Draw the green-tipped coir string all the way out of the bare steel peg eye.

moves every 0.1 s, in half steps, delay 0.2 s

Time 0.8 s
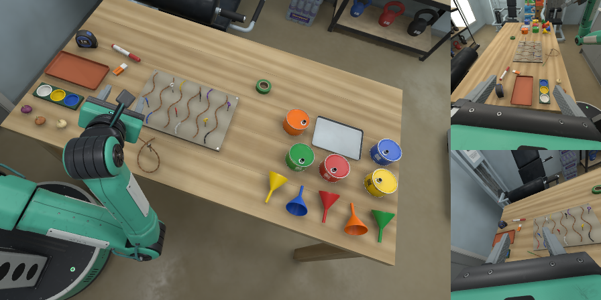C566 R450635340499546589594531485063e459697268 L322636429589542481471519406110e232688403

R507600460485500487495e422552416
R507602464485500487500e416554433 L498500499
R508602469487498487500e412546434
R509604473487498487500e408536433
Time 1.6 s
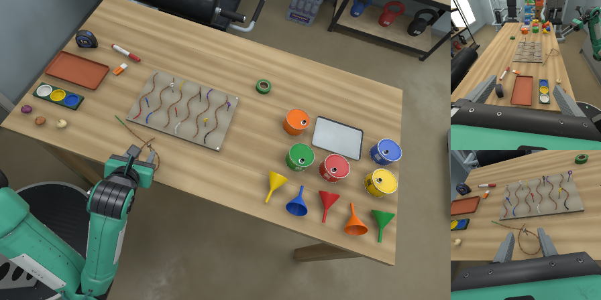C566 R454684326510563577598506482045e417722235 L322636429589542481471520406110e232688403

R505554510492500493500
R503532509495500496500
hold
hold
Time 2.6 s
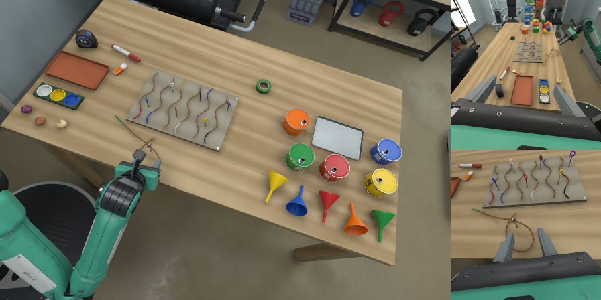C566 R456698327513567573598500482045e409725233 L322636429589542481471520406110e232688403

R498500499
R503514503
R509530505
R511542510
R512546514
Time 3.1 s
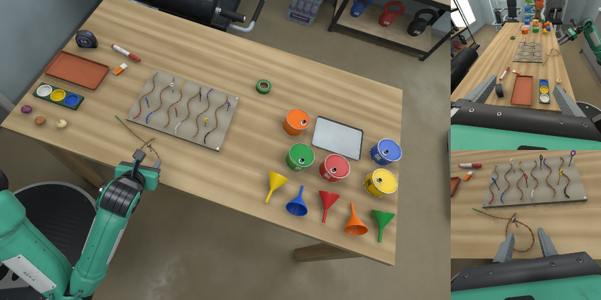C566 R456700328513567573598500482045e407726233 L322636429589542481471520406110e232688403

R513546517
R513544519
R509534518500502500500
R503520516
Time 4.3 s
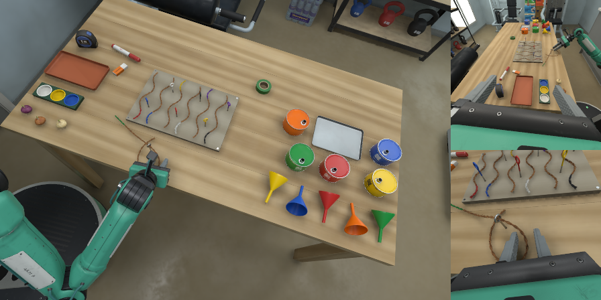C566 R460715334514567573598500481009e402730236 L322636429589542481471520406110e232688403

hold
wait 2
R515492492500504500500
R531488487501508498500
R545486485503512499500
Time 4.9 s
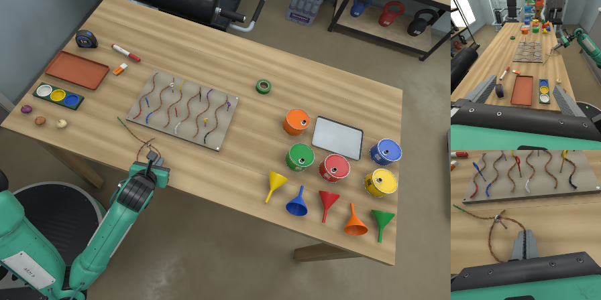C566 R461715334514567573598500481003e402730236 L322636429589542481471520406110e232688403

R556484482504514499500
R567484482505516497500
R573486483503518497500
R574486484503520497500e527500521
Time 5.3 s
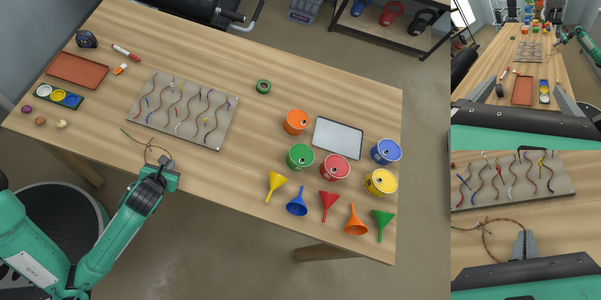C566 R474711330523565573596500471003e407729238 L322636429589542481471520406110e232688403

R574488486503518497500e526500523
R576492487505518497500
R575494488505520497500
R575496488503520497500
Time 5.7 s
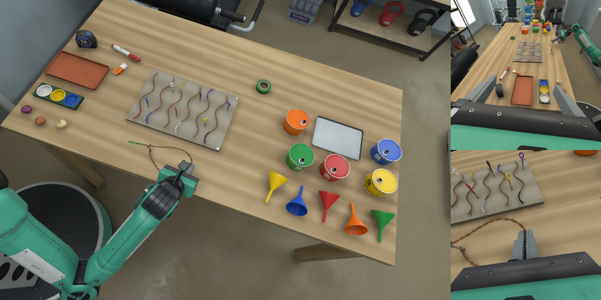C566 R489710328532563571591499459003e412729241 L322636429589542481471520406110e232688403

R575500488503518497500
R573504490505518497500
R573508490505518497500
R564510491503516497500
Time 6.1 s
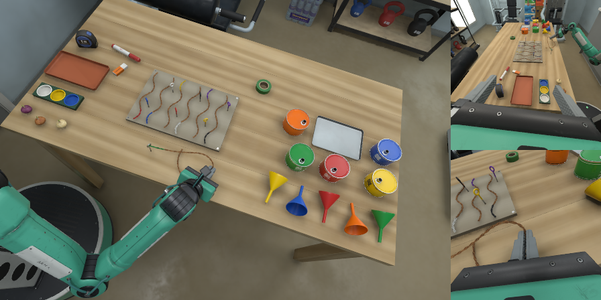C566 R506710325543560567585499447003e418727245 L322636429589542481471520406110e231688403

R551512491503514499500
R538512491503512499500e506506521
R526510491501510498500
R512504495
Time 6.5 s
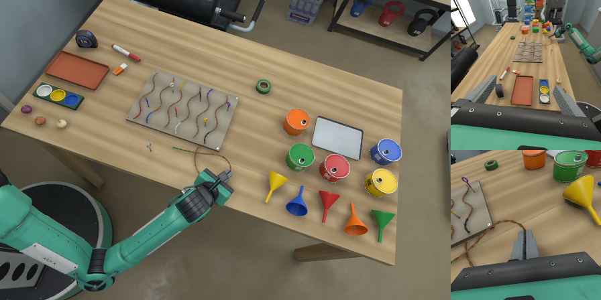C566 R520713324551558563578500437003e422727249 L322636429589542481471520406110e231688403

hold
hold
hold
R498498499502500501540
R499498497502500501540
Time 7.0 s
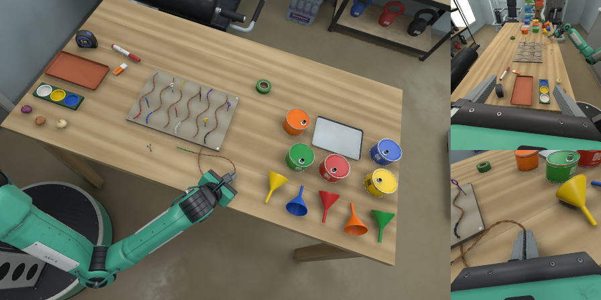C566 R522714323553558562576500435003e422728251 L322636429589542481471520406110e231688403

R499498497501500498535
hold
hold
hold
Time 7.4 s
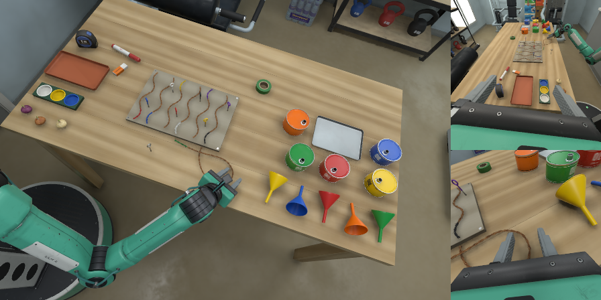C566 R522715323554557562576500435045e422728251 L322636429589542481471520406110e231688403

R493486496
R489468488
R481446479
R473430472
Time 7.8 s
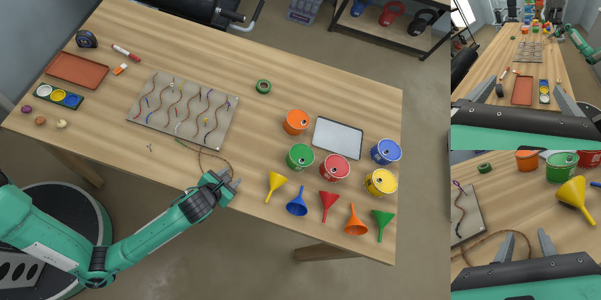C566 R522712322554557562576500435045e422727250 L322636429589542481471520406110e231688403

R469422467
R466422462
R469432465
R474446471
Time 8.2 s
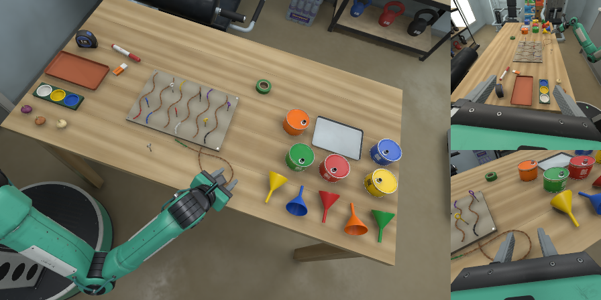C566 R516698316554557562576499435045e424725247 L322636429589542481471520406110e231688403

R481464479
hold
R497496497
hold
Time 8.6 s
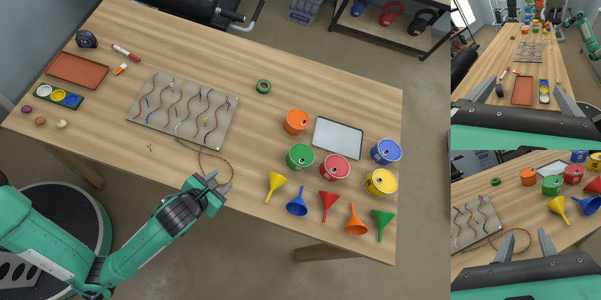C566 R512688311554557562576500435045e425721243 L322636429589542481471520406110e231688403

hold
hold
hold
hold
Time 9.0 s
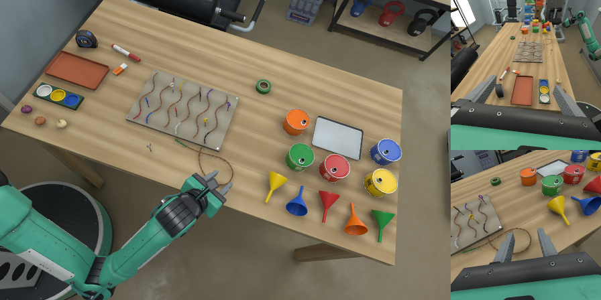C566 R512688310554557562576500435045e425721243 L322636429589542481471520406110e232688403

hold
hold
hold
hold
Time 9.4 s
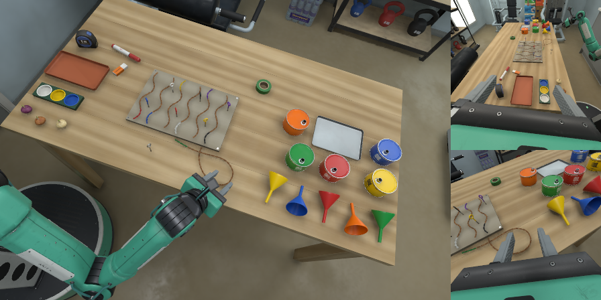C566 R512688310554557562576500435045e425721243 L322636429589542481471520406110e231688403

done
